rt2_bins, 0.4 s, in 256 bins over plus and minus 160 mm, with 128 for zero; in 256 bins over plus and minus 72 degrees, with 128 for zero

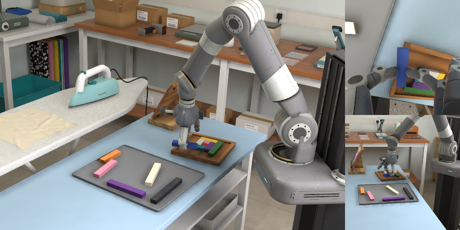R 355 -337 846, -4 -13 -99, -31 -94 13, 17, tips 0 -22 158, 30 114 166, 0 18 160, -30 110 168. Base. Camera 654 1381 1698, -13 -91 -39, -99 12 5

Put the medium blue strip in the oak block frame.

0 92 111 119 128 128 107 251 128 128 128 128 128 128 128 128 128 128 128 128 128 128 128
